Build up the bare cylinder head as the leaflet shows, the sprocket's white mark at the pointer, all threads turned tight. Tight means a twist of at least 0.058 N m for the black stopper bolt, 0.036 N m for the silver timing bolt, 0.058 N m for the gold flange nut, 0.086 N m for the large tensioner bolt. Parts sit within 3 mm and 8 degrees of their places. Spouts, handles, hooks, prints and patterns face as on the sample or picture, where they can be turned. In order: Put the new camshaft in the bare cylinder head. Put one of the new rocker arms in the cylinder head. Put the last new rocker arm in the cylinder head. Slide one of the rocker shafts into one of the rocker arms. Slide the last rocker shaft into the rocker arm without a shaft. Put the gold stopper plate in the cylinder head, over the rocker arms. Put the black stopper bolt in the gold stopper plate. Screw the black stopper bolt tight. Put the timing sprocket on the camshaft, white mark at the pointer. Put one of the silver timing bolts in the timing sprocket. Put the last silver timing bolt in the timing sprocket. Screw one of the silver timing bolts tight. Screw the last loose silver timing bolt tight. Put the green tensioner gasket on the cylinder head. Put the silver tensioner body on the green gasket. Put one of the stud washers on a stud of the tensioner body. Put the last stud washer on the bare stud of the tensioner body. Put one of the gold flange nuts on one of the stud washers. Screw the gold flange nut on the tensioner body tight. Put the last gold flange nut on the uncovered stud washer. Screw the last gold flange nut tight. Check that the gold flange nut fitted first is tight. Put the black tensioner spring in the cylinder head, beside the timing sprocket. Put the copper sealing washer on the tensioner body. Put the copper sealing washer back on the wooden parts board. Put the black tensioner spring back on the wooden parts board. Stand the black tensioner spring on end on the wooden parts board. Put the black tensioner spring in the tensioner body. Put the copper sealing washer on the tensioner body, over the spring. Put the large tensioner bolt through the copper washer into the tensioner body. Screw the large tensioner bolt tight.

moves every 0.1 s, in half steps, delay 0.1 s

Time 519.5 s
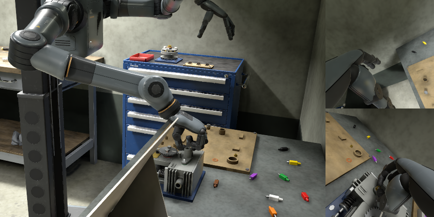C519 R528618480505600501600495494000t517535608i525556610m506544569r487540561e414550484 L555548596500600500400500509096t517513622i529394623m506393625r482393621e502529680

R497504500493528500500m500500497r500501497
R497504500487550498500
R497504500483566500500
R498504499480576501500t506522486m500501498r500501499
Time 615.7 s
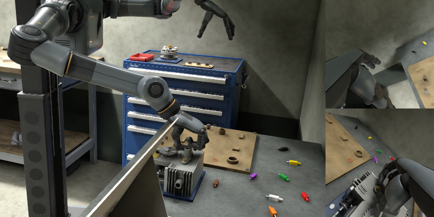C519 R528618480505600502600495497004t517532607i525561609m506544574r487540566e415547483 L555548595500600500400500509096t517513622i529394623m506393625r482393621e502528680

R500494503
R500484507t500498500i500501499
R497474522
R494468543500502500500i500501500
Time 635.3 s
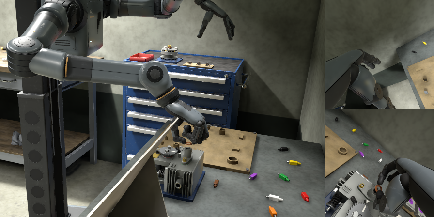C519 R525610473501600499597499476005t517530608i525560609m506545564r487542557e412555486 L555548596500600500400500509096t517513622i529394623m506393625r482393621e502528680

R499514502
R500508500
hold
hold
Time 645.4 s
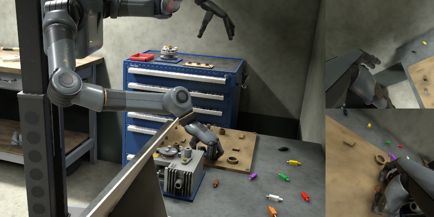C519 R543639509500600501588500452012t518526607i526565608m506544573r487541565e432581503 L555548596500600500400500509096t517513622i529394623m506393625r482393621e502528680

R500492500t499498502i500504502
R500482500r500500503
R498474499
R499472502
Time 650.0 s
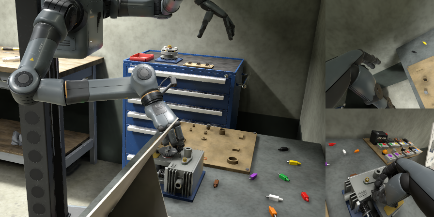C519 R517615483530595504530495405004t517532624i525561624m506544575r487540567e404581502 L555548596500600500400500509096t517513622i529394623m506393625r482393621e502528680

R498508499500502500500
hold
R500502500
Rt500504500i500499501
Rt500506500i500497501
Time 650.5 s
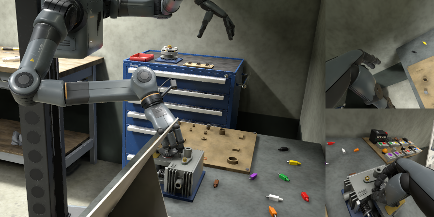C519 R517616482530595504530495405004t517532624i525561624m506544575r487541567e404581503 L555548596500600500400500509096t517513622i529394623m506393625r482393621e502528680

Rt500506500i500495500
Rt500506499i500493499
Rt500503499i500496499
Rt501507498i500494498m500500497r500500498
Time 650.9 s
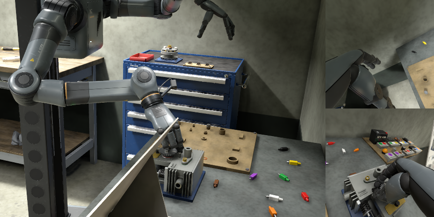C519 R517616483530595504530495405000t517536624i524558626m506544575r487541567e404581503 L555548596500600500400500509096t517513622i529394623m506393625r482393621e502528680

Rr500500497
Rt500505498i499495498m500500497r500500497
Rm500500497r500500497
R500500500i500497499m500500497r500500497
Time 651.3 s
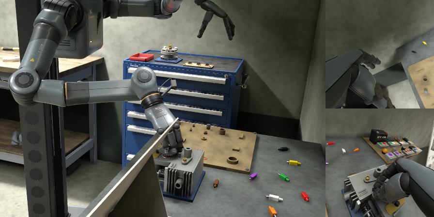C519 R517616483530595504530495405000t517540623i524554624m506544572r487541564e404581503 L555548596500600500400500509096t517513622i529394623m506393625r482393621e502528680

Rt500503499m500500497r500500497
R500498500t500502500i500499500r500501498
R502496501
R502488501
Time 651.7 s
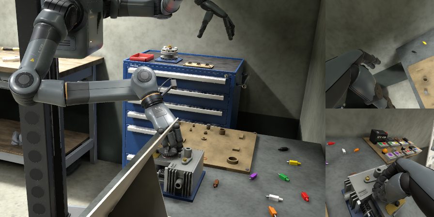C519 R517616483530595504530495405000t517540623i524553624m506544569r487541561e404581503 L555548596500600500400500509096t517513622i529394623m506393625r482393621e502528680

R503482502
R503480502t500502499r500500501e504492491
R503484502
R502490501
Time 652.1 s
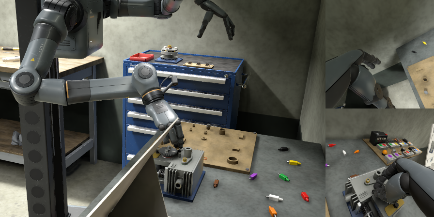C519 R517613483530595504530495405000t517541623i524553624m506544568r487542561e405581502 L555548596500600500400500509096t517513622i529394623m506393625r482393621e502529680

Rt501502499i500498499
Rt501503499
Ri500497499r500500499
Rt500502500i500499500
Rt500498500i500502500m500500501r500499501
R497498500t500492501i501507501m500500504r500499504
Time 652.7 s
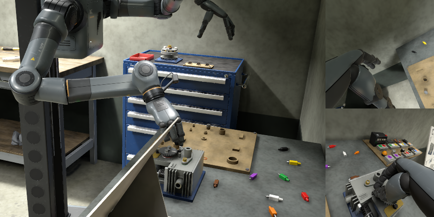C519 R518612483530595504530495405000t517541623i524553624m506544568r487541561e406580501 L555548595500600500400500509096t517513622i529394623m506393625r482393621e502529680

Rt500489501i501510501m500500506r500499505
Rt500490501m500500505r500500504
R500500500
hold
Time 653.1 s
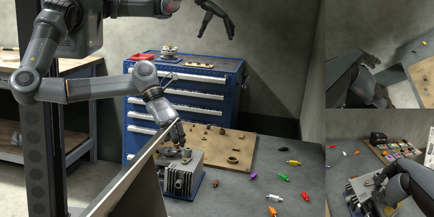C519 R517612483530595504530495405006t517530624i525563625m506544574r487540566e405580501 L555548596500600500400500509096t517513622i529394623m506393625r482393621e502529680

Rr500500501
hold
R499498502
R497496500
R497494500
R497494500
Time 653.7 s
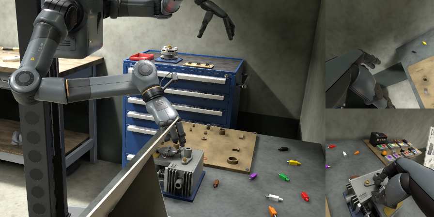C519 R517611483530595504530495405008t517529624i525563625m506544575r487540567e405580501 L555548596500600500400500509096t517513622i529394623m506393625r482393621e502529680

R496494502
R496496502
R497496500
hold
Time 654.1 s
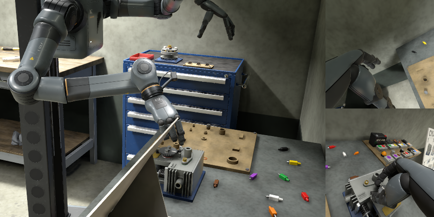C519 R517610483530595504530495405008t517529624i525563625m506544575r487540567e405580501 L555548596500600500400500509096t517513622i529394623m506393625r482393621e502529680

hold
hold
R502500501495500507500
R503498502491500513500t500502500i500499500
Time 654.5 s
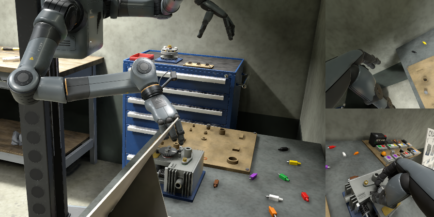C519 R516610483529596504530495405008t517529624i525563625m506544575r487540567e405580501 L555548595500600500400500509096t517513622i529394623m506393625r482393621e502529680

R509498504483502527500t501506499i500495499m500500499r500500499
R512500504475502539500t500502500i500498500m500501500r500499500
R515502503470502545500m500500501
R515504503469504547500m500500501
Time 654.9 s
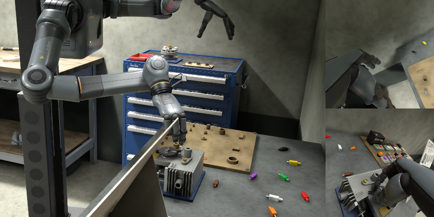C519 R517610484508599490531488406004t517532624i525561625m506544574r487540567e415578498 L555548595500600500400500509096t517513622i529394623m506393625r482393621e502529680

R514506505468504549500
R510508503468502546500r500501500
R508510503469502544500
R507512505472502539500
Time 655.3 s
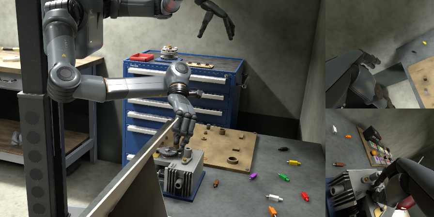C519 R519611484473591467535477409005t517531624i525561625m506544575r487540567e433576499 L555548596500600500400500509096t517513622i529394623m506393625r482393621e502529680

R505510503482502526500
R502508501490502515500e523494506
hold
hold
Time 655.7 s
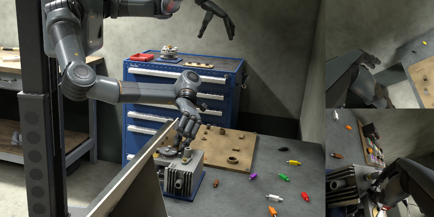C519 R519613484458580457538472412005t517531624i525561625m506544575r487541567e443575501 L555548596500600500400500509096t517513622i529394623m506393625r482393621e502528680

hold
hold
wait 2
R499504502498498499500
R499506502498496499500
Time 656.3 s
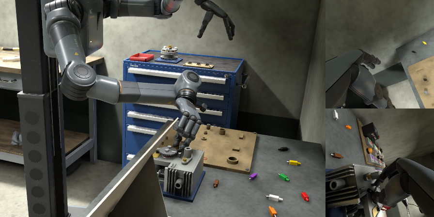C519 R519613484458580457538473412005t517531624i525561625m506544575r487541567e443575501 L555548596500600500400500509096t517513622i529394623m506393625r482393621e502528680

R499510504498496499500
R499512504498494499500
R500514503
R500512500
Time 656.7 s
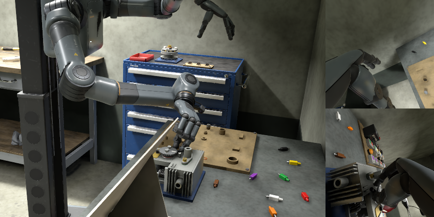C519 R519615484460580455540471413005t517531624i525561625m506544575r487541567e442575501 L555548596500600500400500509096t517513622i529394623m506393625r482393621e502528680

R499512502
hold
R500510497t502498500
Rt503501501i500497500
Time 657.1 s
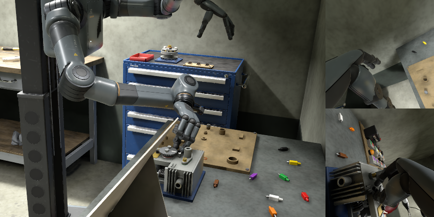C519 R519616485460580454541471414002t514533623i525561625m506544575r487541567e442576502 L555548596500600500400500509096t517513622i529394623m506393625r482393621e502528680

Rt502503501i499494500
hold
Rt502505500i499494499
Rt503505500i500494500
Rt503502499i500498499
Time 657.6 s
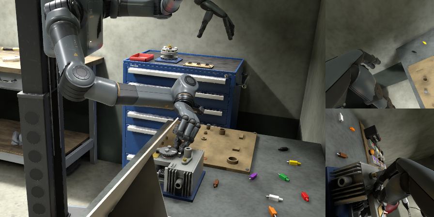C519 R519616485460580454541471414000t514537624i524555625m506544575r487541567e442576502 L555548596500600500400500509096t517513622i529394623m506393625r482393621e502528680

Rt503505498i499494497m500500498r500500499
Rt503508497i499490495m500500497r500500497
Rt504510497i499489496m500500497
Rm500500497r500500497
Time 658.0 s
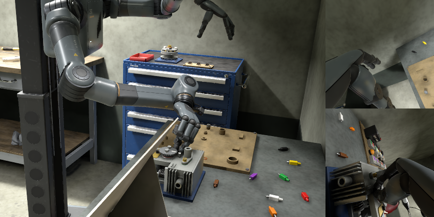C519 R519617485460580454541471414000t514538623i524554625m506544573r487541566e442576502 L555548596500600500400500509096t517513622i529394623m506393625r482393621e502528680

Ri499490496m500500497r500500497
R498506499m500500497r500500497
hold
R500506500m500500497r500500497
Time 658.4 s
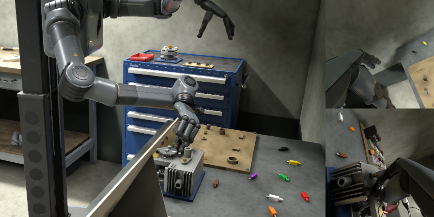C519 R519617485461580454541470414000t514539623i524554625m506544569r487541561e442576502 L555548596500600500400500509096t517513622i529394623m506393625r482393621e502528680

R502504501
R505500503m500500497r500501497
R507498505
R504496505t503506498i499493497m500500497
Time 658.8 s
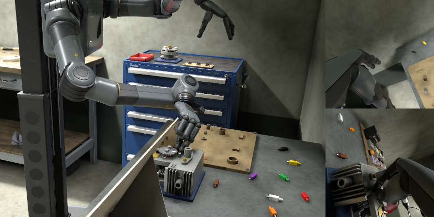C519 R520616485461580454541471414000t515543622i524550623m506544566r487541558e443576502 L555548596500600500400500509096t517513622i529394623m506393625r482393621e502528680

R502496504t503501500i500498499m500501499r500501500
Rm500500501r500500501
Ri500497499
Rt501500500i500499500r500500501
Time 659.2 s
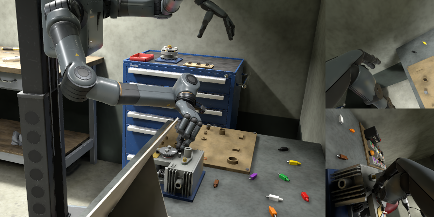C519 R521615486460580454541471414000t516542622i524550623m506544565r487542558e443576502 L555548595500600500400500509096t517513622i529394623m506393625r482393621e502528680

Rt501497502i500503502m500500509r500499509
Rt501493501i501506501m500500506r500499506
R500496500t501489501i501511501m500501506r500500506
R500492500500498500500m500500503r500500502
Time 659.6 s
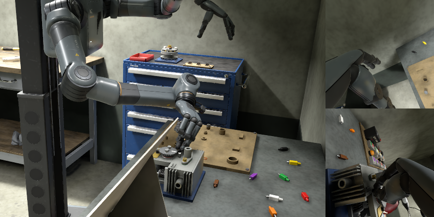C519 R521615486460580454541471414000t517537623i524555625m506544572r487541565e443576502 L555548596500600500400500509096t517513622i529394623m506393625r482393621e502528680

R498488496505496496500t500495500
R496486495510492493500
R493484495515486489500
R493484493519482487500
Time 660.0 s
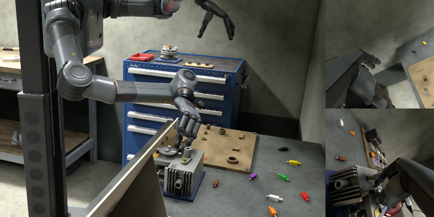C519 R520613485465583457544474414006t517531623i525562625m506544575r487541566e441575500 L555548596500600500400500509096t517513622i529394623m506393625r482393621e502528680

R491484491522480483500
R491484491522480483500
R491486491522480483500e442476474
R493488493520482485500
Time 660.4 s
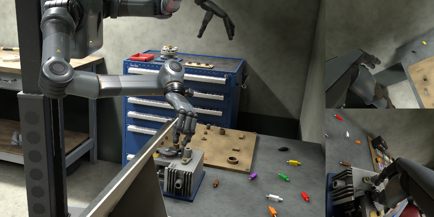C519 R519610483481592467554481418006t517531623i525562625m506544575r487541566e429572495 L555548595500600500400500509096t517513622i529394623m506393625r482393621e502528680

R496490495515488489500
R497494498509492494500
hold
R500500500
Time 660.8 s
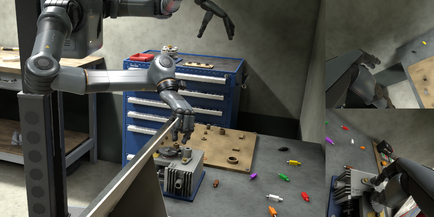C519 R518608483490596475559485421006t517531623i525562625m506544575r487541566e420568491 L555548595500600500400500509096t517513622i529394623m506393625r482393621e502528680

hold
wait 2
Rt500495501i501506501
Rt499482503i502520503
Rt499468501i503534501
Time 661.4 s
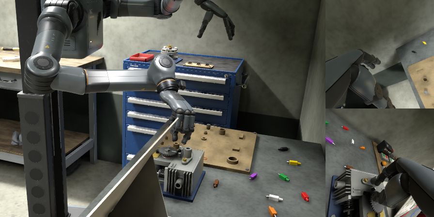C519 R519608483490596475559485421007t517530624i525564625m506544575r487541566e420568491 L555548596500600500400500509096t517513622i529394623m506393625r482393621e502528680

Rt500465498i503534497
Rt501474496
Ri501510497
hold
